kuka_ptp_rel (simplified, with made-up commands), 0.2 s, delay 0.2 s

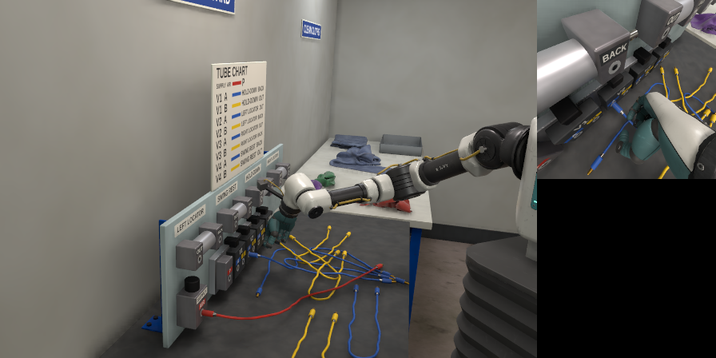R joints -5 61 91 35 -76 122, 396 -619 938, 42 17 -89, -28 -91 -30, 11, tips 18 29 107, 17 65 108, 6 44 74, -10 41 66, -21 39 59. Torso joints 425. Base. Camera 940 564 1510, -40 -88 -26, -91 41 3

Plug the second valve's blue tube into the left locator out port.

PTP_REL {A1 -3.40, A2 2.58, A3 0.44, A4 4.83, A5 7.81, A6 -10.86}
GRIP(10.8)
